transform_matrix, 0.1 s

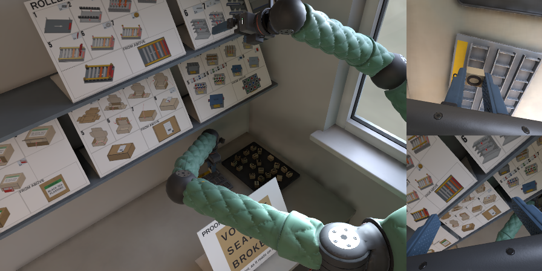R 589 439 945, 69 52 -51, 29 -84 -46, 110. L 886 482 69, 0 0 -100, -91 -41 0, 25. Base. Camera -372 644 1442, 74 -8 -67, -15 -99 -5
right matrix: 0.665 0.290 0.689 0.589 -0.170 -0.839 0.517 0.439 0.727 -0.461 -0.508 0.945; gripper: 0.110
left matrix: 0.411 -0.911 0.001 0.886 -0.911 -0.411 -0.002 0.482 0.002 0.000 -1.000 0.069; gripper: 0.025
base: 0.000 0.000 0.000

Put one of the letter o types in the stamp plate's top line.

right matrix: 0.665 0.289 0.688 0.589 -0.170 -0.839 0.517 0.440 0.727 -0.461 -0.509 0.945
left matrix: 0.412 -0.911 0.001 0.886 -0.911 -0.412 -0.002 0.482 0.002 0.000 -1.000 0.066; gripper: 0.000
